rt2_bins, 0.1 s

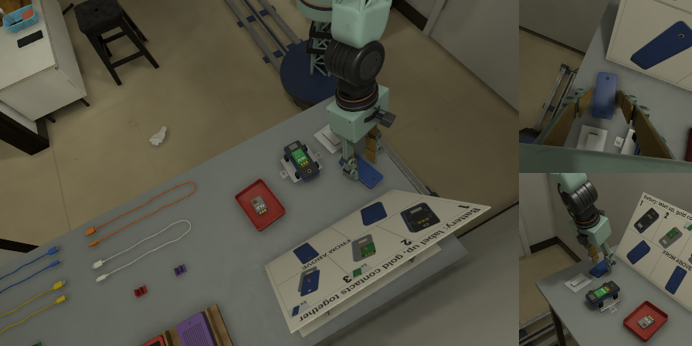R 835 241 805, 16 26 -95, 85 -53 0, 69. Base. Camera 1228 150 1569, -35 -22 -91, -28 95 -13

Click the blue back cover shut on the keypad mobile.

0 128 129 126 128 128 128 155 128 128 128
